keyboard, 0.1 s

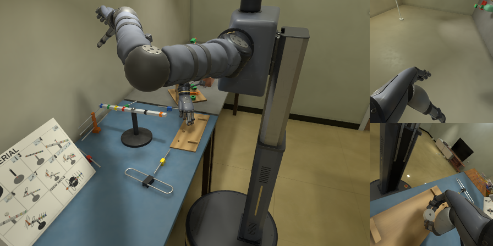R 24 732 1134, 0 100 1, 19 0 -98, 25, tips 14 25 124, 24 65 126, 6 65 125, -10 40 60, -21 39 54. L -298 246 977, -71 61 35, -2 48 -88, 96, tips 15 12 123, 21 -106 124, 4 -106 125, -13 -107 122, -28 -104 102. Camera 792, 0 55 84, 100 0 0

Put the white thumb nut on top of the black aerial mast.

R> a16 r17 s3 q1 x15 middle 0 -1 0 ring 0 1 -1 little 0 1 -1
